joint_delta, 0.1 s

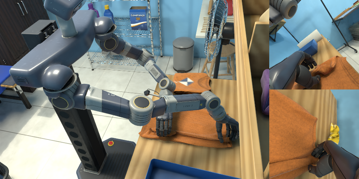R joints -9 77 -91 20 71 -51 -23, 709 -30 26, 13 -48 -87, 64 71 -29, 30, tips 15 24 125, 21 70 126, 4 69 125, -12 70 121, -27 72 109. L joints 44 46 -94 90 96 -43 -59, 411 -56 30, 2 -43 -90, -9 90 -43, 30, tips 15 -24 124, 21 -70 125, 4 -69 125, -12 -70 121, -27 -72 109. Torso joints 555. Base. Camera 605 -729 922, -30 70 -65, 95 30 -12

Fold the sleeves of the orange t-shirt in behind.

R496506502500499493502501t500500500m500500501r500500500l500500500 L505505500510498497510499t500500500i500500500m500499500r500500500l500500501 B500500500
